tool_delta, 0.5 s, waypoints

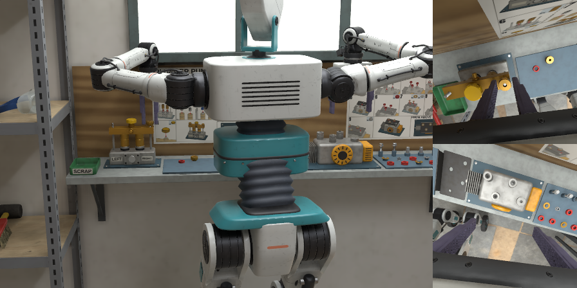R 475 410 2115, 0 100 0, 98 0 19, 128. L -250 465 2198, 0 100 0, 100 0 -1, 34. Base. Camera 631, 0 25 97, 100 1 0

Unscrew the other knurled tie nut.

R500500500 L500500500500500438488 B500500500
